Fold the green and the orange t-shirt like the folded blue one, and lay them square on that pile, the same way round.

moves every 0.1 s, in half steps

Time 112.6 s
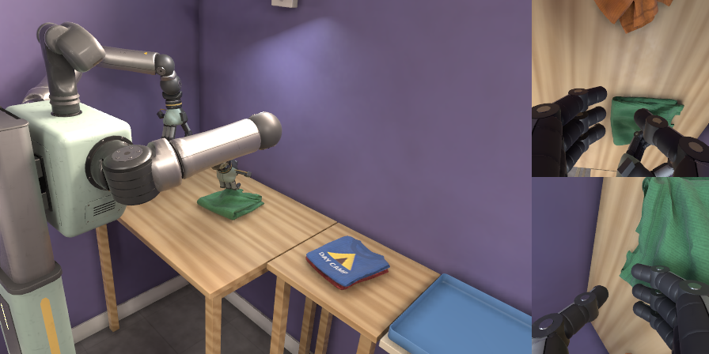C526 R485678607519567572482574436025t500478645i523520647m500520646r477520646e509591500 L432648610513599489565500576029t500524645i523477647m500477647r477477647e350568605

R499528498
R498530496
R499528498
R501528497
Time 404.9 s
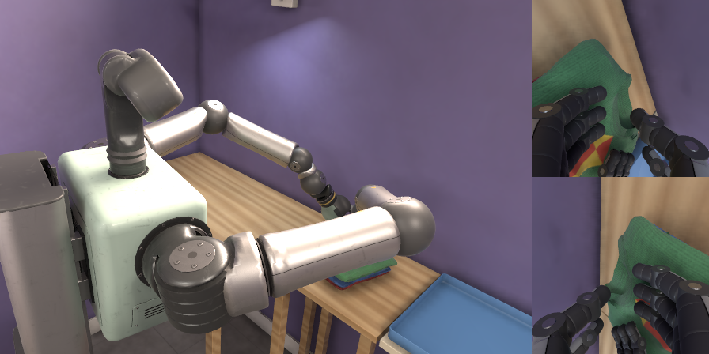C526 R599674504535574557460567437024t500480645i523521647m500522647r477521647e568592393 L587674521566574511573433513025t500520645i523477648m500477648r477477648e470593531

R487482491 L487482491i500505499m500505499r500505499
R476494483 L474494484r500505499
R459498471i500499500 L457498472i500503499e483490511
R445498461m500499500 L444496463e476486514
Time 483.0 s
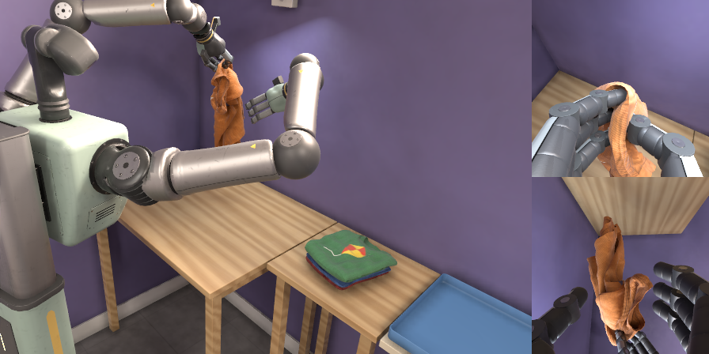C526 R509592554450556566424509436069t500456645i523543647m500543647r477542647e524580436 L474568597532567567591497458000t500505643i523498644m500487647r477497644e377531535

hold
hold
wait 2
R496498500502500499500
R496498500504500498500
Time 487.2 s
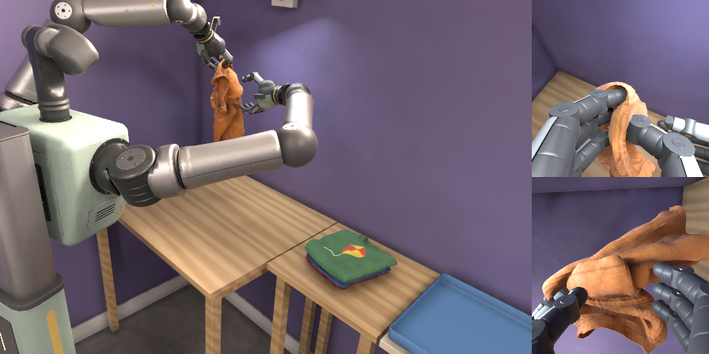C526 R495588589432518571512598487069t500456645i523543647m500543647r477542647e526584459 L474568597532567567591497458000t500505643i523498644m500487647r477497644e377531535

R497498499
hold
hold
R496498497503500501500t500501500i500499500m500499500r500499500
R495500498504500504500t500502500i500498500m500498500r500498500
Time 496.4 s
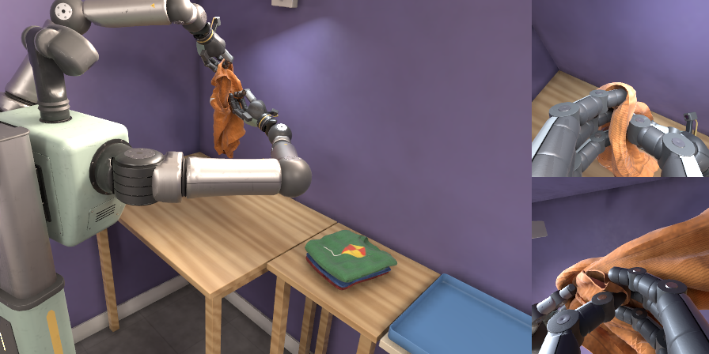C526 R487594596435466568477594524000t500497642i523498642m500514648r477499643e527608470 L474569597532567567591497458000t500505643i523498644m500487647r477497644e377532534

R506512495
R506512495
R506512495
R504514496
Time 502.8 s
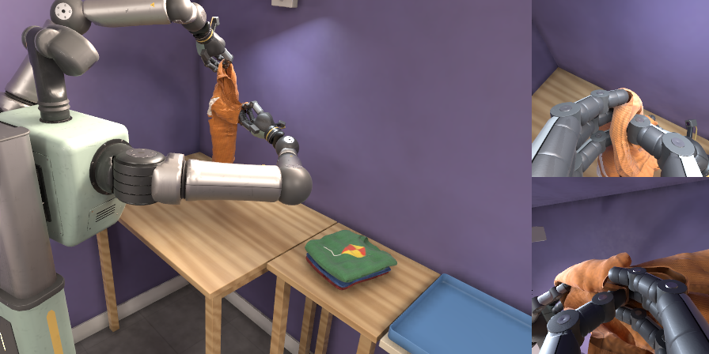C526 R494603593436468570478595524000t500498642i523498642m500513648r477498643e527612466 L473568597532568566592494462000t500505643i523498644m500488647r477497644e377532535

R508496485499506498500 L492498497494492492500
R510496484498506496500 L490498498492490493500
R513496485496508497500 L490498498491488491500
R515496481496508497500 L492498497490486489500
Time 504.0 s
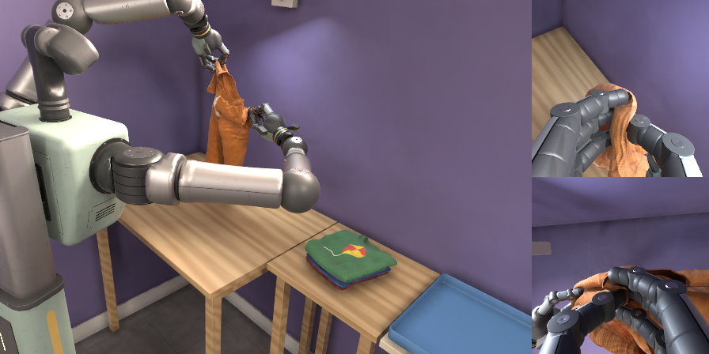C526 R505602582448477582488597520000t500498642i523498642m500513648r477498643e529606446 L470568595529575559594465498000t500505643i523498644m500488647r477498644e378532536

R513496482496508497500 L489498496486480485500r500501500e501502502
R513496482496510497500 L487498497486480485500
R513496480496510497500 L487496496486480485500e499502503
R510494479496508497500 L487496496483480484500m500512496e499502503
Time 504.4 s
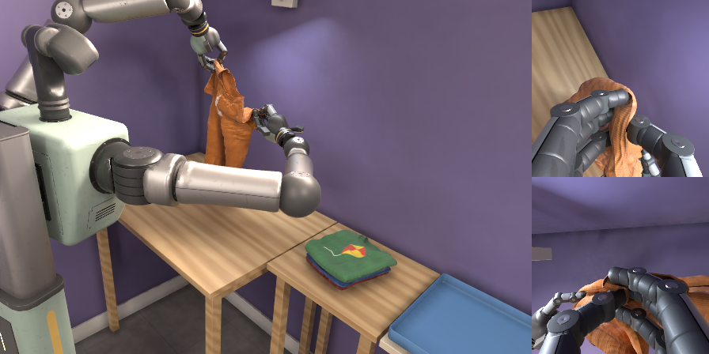C526 R509602578454480586491598518000t500498642i523498642m500513648r477498643e528605440 L468568594529578555588455517000t500505643i523498644m500488648r477498644e377532537

R509494478497510499500 L487496497485480483500e497502504
R510492475497512499500 L489498496486482485500e496500502
R509492473495512498500 L489498496486482485500e497500504
R509490469495512498500 L488496495486480485500e498502510
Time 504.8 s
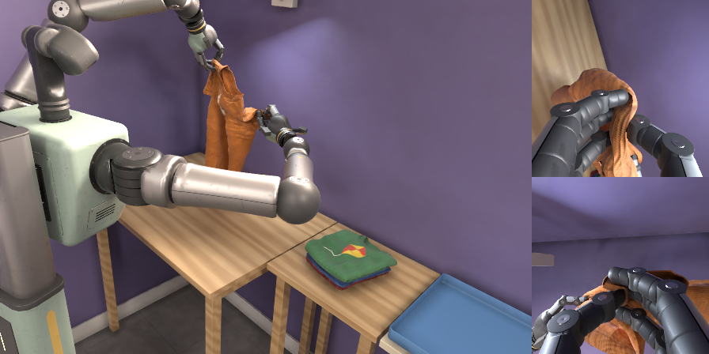C526 R512601573461483590493599516000t500498642i523498642m500513648r477498643e527604432 L467567594531581551578448534000t500505643i523498644m500488648r477498644e374531537

R506492468495512498500 L487498497487482487500e497504513
R506492468496512497500 L488498499487482487500e495500507
R506490468496514497500 L489498496487484488500e493498504
R506490468495514498500 L489498496489484487500e494498505
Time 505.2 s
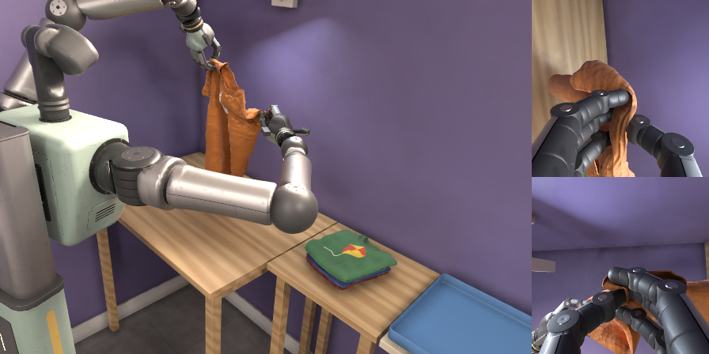C526 R515599567470486594496599513000t500498641i523498642m500513648r477498643e524604422 L465567593532582547567445550000t500505643i523498644m500488648r477498644e372530539

R505490466495514498500 L489498496490486489500
R504490467496514500500 L489498496490488489500
R504490469496512500500t500510495 L492498497490488489500
R503490470495512498500 L492498497491488491500
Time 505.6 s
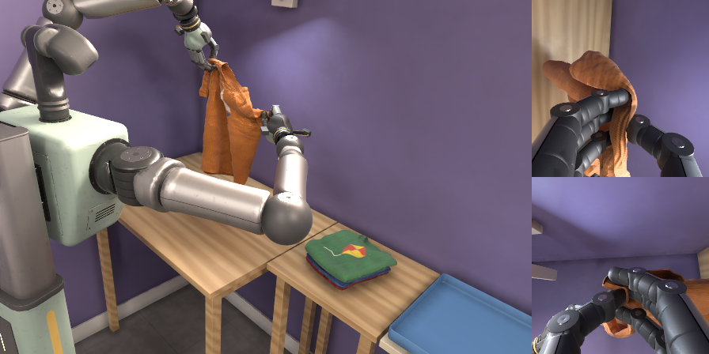C526 R517598560480490597497600510000t500498641i523498642m500513648r477498643e521605413 L464567592535583544557444560000t500505643i523498644m500488648r477498644e369530542

R503490470495512498500 L491498500492490493500
R503490470496512500500m500484494 L492498497495492494500e497498499
R502492472497512499500t500510495 L494498496496494496500
R500492473496510497500 L494498496496494496500
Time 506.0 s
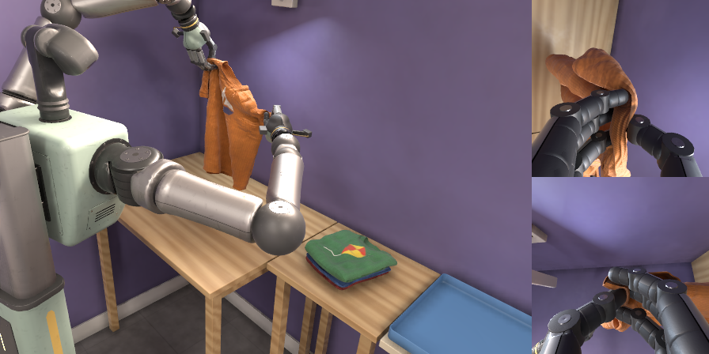C526 R518597553489493599499600506000t500498642i523498642m500514649r477498643e517606406 L463567592535583543551445566000t500505643i523498644m500488648r477498644e368530542

R500492478496508497500 L495498498
R501492479497508499500i500499500 L494498501499498498500
R498492483498506501500 L496498500
R497492486498506501500
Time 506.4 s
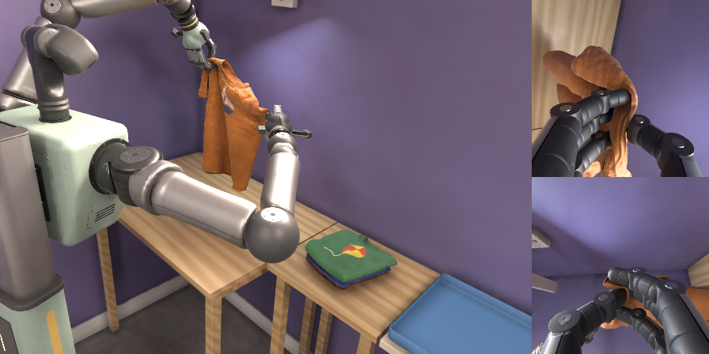C526 R519595549494496600500600504000t500499642i523498643m500514649r477498643e514606402 L463567592536583542548445568000t500505643i523498644m500488648r477498644e367530543

R497496490m500483493r500499500
R497496495499502498500
hold
Rt500510494
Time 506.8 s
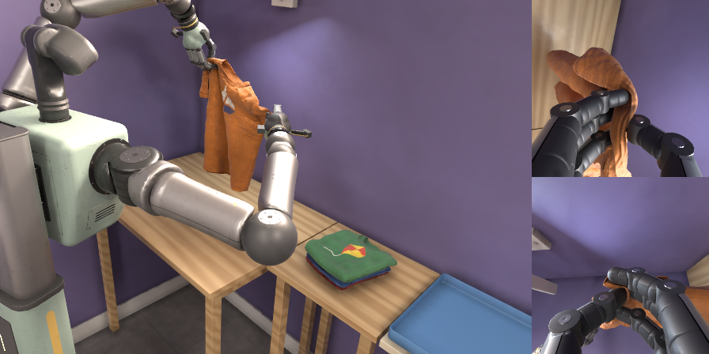C526 R519595548497497600500600503000t500499642i523497643m500514649r477497643e513606401 L463567592536583542549445568000t500505643i523498644m500488648r477498644e368530543

R497498499
hold
hold
hold
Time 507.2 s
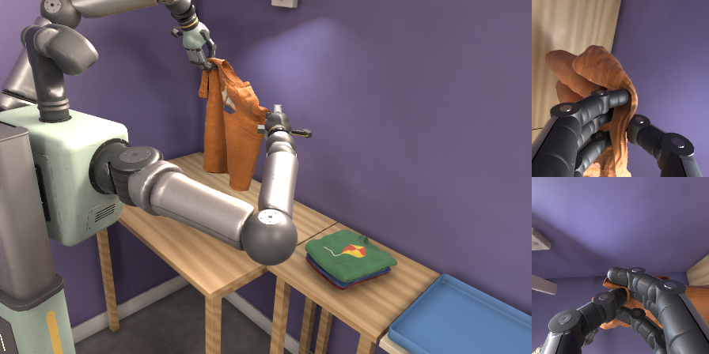C526 R519595548497497600500600503000t500499642i523497643m500514649r477497643e513606401 L463567592536583542549445568000t500505643i523498644m500488648r477498644e368530543

hold
hold
hold
hold
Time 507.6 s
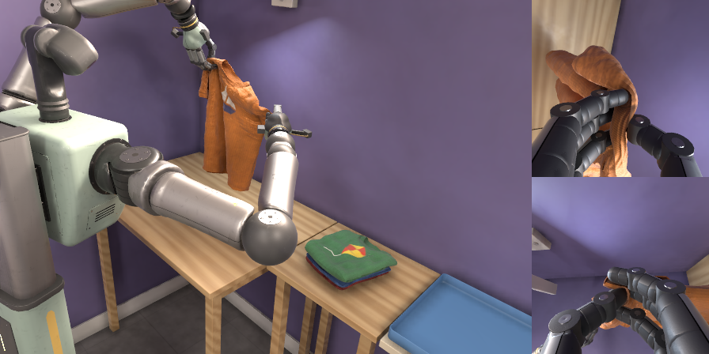C526 R519595548497497600500600503000t500499642i523497643m500514649r477497643e513606401 L463567592536583542549445568000t500505643i523498644m500488648r477498644e368530543

hold
hold
hold
hold
hold
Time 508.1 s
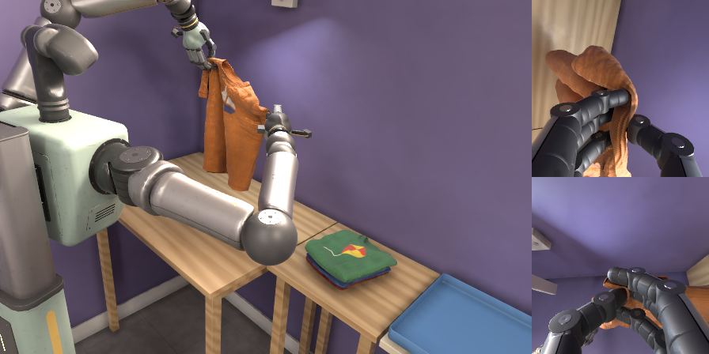C526 R519595548497497600500600503000t500499642i523497643m500514649r477497643e513606401 L463567592536583542549445568000t500505643i523498644m500488648r477498644e368530543

hold
Rt500510495
R496500500t500506497i500502501m500485495r500502501
R493502504t500496501i500509503m500493497r500509503
R491504504t500492503i500510504m500494498r500510504
R489506505t500488503i500512503m500497497r500512503
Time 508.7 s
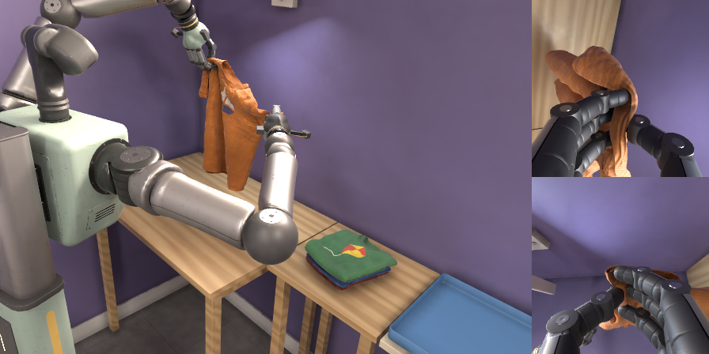C526 R518596549497497600500600503000t500494643i523505645m500512648r477505646e514606401 L463567592536583542549445568000t500505643i523498644m500488648r477498644e368530543

R487506506t500491504i500506502m500495498r500506502
R488508508t500489502i500506501m500500498r500506501
R488508508t500496501i500502500m500500499r500502500
R488508508t500496500i500505500m500505500r500505500
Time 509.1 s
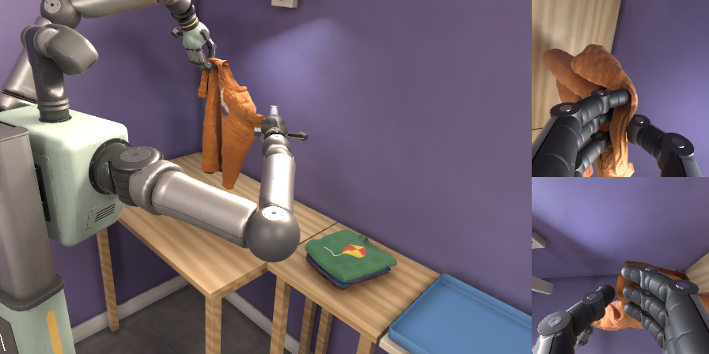C526 R516598551496497600500600503008t500485646i523511647m500511646r477511647e515606403 L463567592536583542549445568000t500505643i523498644m500488648r477498644e368530543

R489508505t500501500i500502500m500502501r500502500
R489508505t500498499i500505500m500505501r500505500
R489508505t500500499i500501500m500501500r500502500
R493508504t500496500i500504500m500504500r500505500
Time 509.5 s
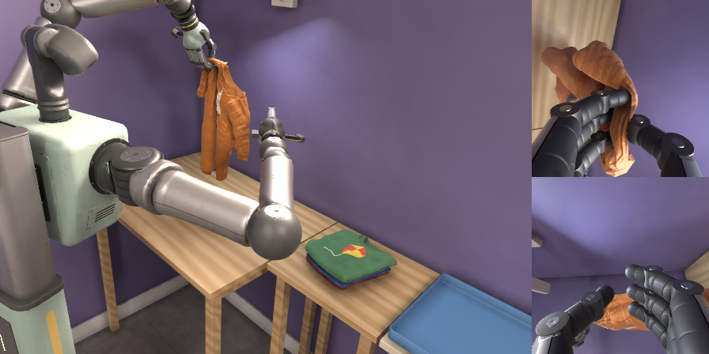C526 R515601552496497600500600503013t500484645i523514647m500514647r477515647e515606404 L463567592536583542549445568000t500505643i523498644m500488648r477498644e368530543

R496506500t500499500i500501500m500501500r500501500
R496504496497498504500t500496500i500504500m500504500r500504500
R497504490495494507500t500498500i500501500m500501500r500501500
R500502482492490511500t500495500i500504500m500504500r500504500
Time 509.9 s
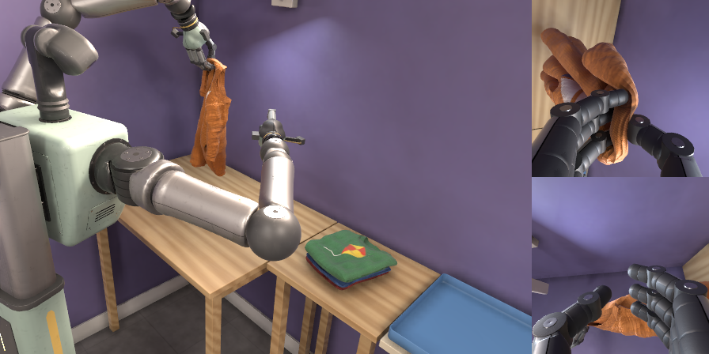C526 R515602551494499600497600501018t500481645i523517647m500517647r477518647e515606403 L463567592536583542549445568000t500505643i523498644m500488648r477498644e368530543

R504502476490486516500t500499500i500501500m500501500r500501500
R504502471486484521500t500496500i500504500m500504500r500504500
R504502467485482523500t500499500i500501500m500501500r500501500e489508487
R503500465482480527500t500496500i500505500m500505500r500504500
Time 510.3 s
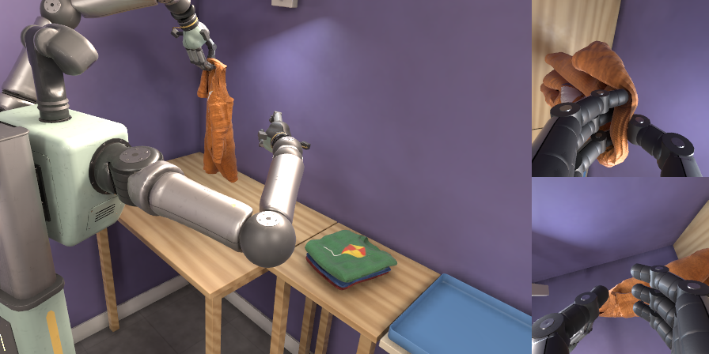C526 R516603544481507598481598489024t500478645i523520647m500520647r477520647e513607400 L463567592536583542549445568000t500505643i523498644m500488648r477498644e368530543

R504500467482478527500t500499500i500501500m500501500r500501500
R504502471481478525500t500496500i500504500m500504500r500504500
R503500474483482524500t500499500i500501500m500501500r500501500
R502498481484486521500t500495500i500504500m500504500r500504500
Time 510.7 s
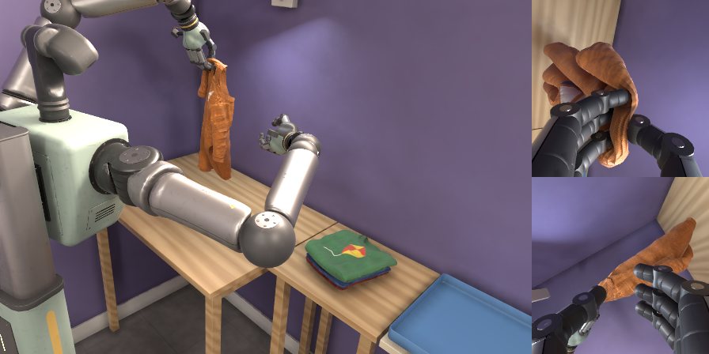C526 R517604538465515592465590472029t500476645i523523647m500523647r477523647e512607399 L463567592536583542549445568000t500505643i523498644m500488648r477498644e367530543

R501498488485488519500t500499500i500501500m500501500r500501500
R497498495487492518500t500496500i500504500m500504500r500504500
R496496500487496515500t500499500i500501500m500501500r500501500
R494496505485496514500t500496500i500504500m500504500r500504500
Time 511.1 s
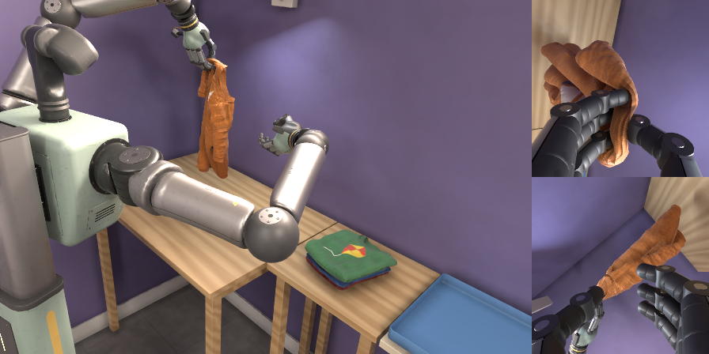C526 R517604537458520588456581461035t500473645i523526647m500526647r477526647e514606402 L463567592536583542549445568000t500505643i523498644m500488648r477498644e367530543

R491494509483498515500t500499500i500501500m500501500r500501500
R492494511484500517500t500496500i500504500m500504500r500504500
R490494512482500518500t500499500i500501500m500501500r500500499
R490492512481500516500t500496500i500504500m500504500r500504500
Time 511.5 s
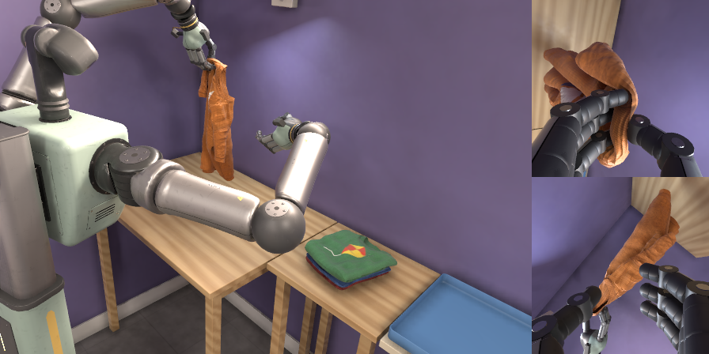C526 R516603539454526585446568450040t500470645i523528647m500528647r477528647e517604407 L463567592536583542549445568000t500505643i523498644m500488648r477498644e367530543

R488490513480500514500t500499500i500501500m500501500r500501500
R487492515479502515500t500496500i500504500m500504500r500504500
R486492516479504515500t500499500i500501500m500501500r500501500
R486492516479504515500t500496500i500504500m500504500r500504500
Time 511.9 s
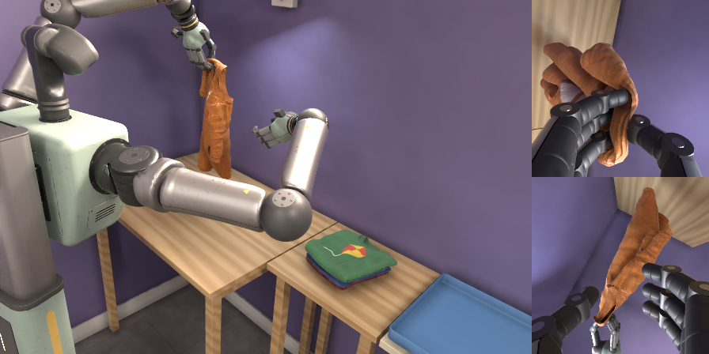C526 R514602543452534581438553442045t500468645i523531647m500531647r477531647e521602413 L463567592536583542549445568000t500505643i523498644m500488648r477498644e367530543

R486490516479502515500t500499500i500501500m500501500r500501500
R487490518479502515500t500495500i500504500m500504500r500504500
R487490518479504515500t500499500i500501500m500501500r500501500
R486490516479504513500t500495500i500504500m500504500r500504500
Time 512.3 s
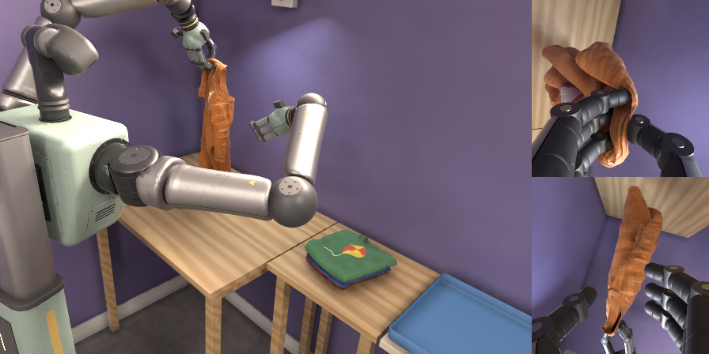C526 R511600547450541576432535436051t500465645i523534647m500534647r477533647e524599421 L463567592536583542549445568000t500505643i523498644m500488648r477498644e367530543

R486492516481504512500t500499500i500501500m500501500r500501500
R487492515483504511500t500495500i500504500m500504500r500504500
R487492513483502511500t500499500i500501500m500501500r500501500
R488492513484502508500t500495500i500504500m500504500r500504500
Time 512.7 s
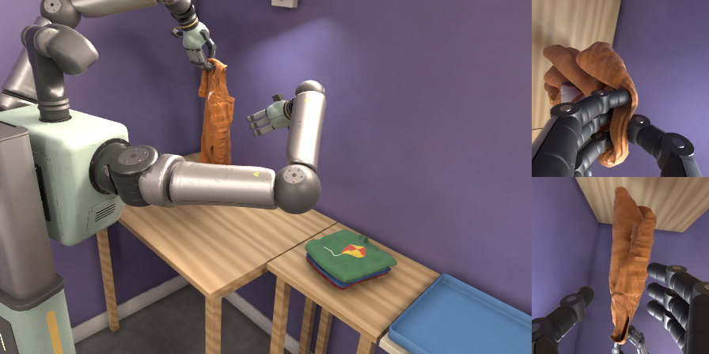C526 R509599550447546571428520434056t500463645i523536647m500536647r477536647e526596429 L463567592536583542549445568000t500505643i523498644m500488648r477498644e367530543

R488494513486502507500t500499500i500501500m500501500r500501500e505480529
R491494509489504505500t500495500i500504500m500504500r500504500
R492494506491502504500t500499500i500501500m500501500r500501500
R493496504495502503500t500495500i500504500m500504500r500505500
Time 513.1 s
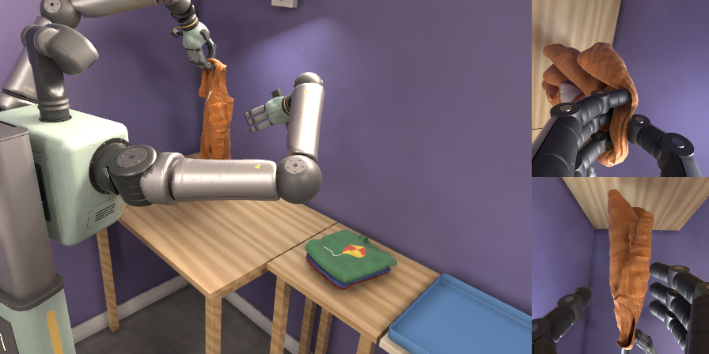C526 R508599552447550568426512434061t500460645i523539647m500539647r477539647e527593434 L463567592536583542549445568000t500505643i523498644m500488648r477498644e367530543

R495496503496502502500i500504500m500504500
R496498502498500501500t500496500r500504500
hold
hold
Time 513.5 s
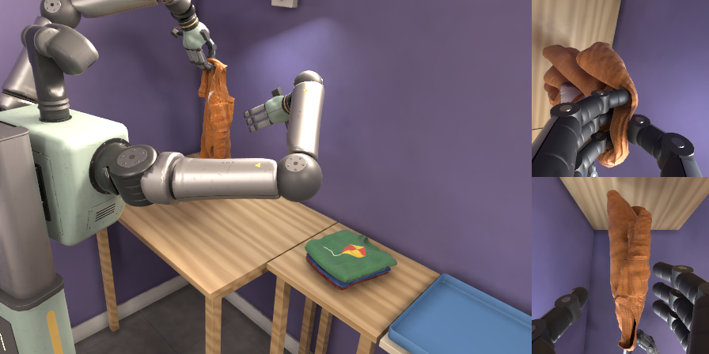C526 R508599552446550568426510434069t500456645i523542647m500542647r477542647e527592435 L463567592536583542549445568000t500505643i523498644m500488648r477498644e367530543

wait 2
L497498499500504500500
L498498501502506499500
L498500501502508499500
L500500500503512501500
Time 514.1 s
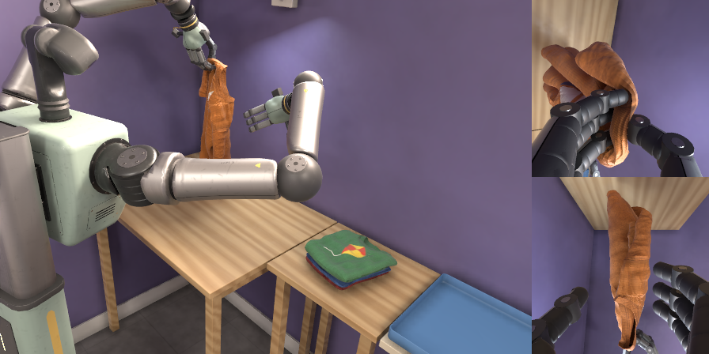C526 R508599552446550568426511434069t500456645i523542647m500542647r477542647e527592435 L463567592537583541551444566000t500505643i523498644m500488648r477498644e366530544

L501498502504514503500e497500499
L504498503505516502500
R496498497 L504498503504518500500
L504500503504522500500
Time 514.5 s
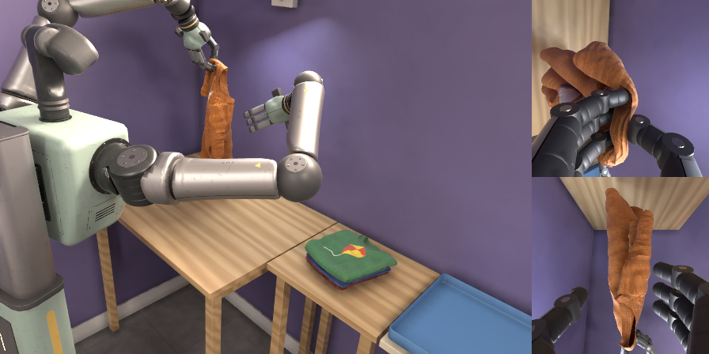C526 R508599552446550568426511434069t500456645i523542647m500542647r477542647e527592435 L465567593541582539559443557000t500505643i523498644m500488648r477498644e365530544

L503500505505522502500
L504500504506524504500
L506500504505526502500
L506500504505526502500
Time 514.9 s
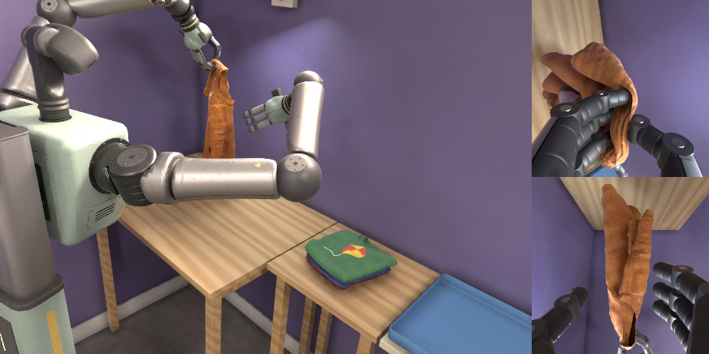C526 R508599552446550568426511434069t500456645i523542647m500542647r477542647e527592435 L467568594546582535570443543000t500505643i523498644m500488648r477498644e363530547

L504500504505526502500
L506500504508528503500
L507500505508528503500
L505500506505526502500
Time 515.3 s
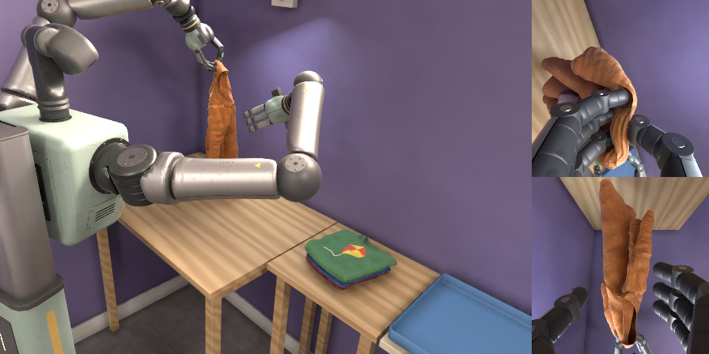C526 R508599552446550568426511434069t500456645i523542647m500542647r477542647e527592435 L469568595551581529578443524000t500505643i523498644m500488648r477498644e362532549

L504500504505526502500
L506500504507526501500
L506500504507526501500
L504500504505524502500
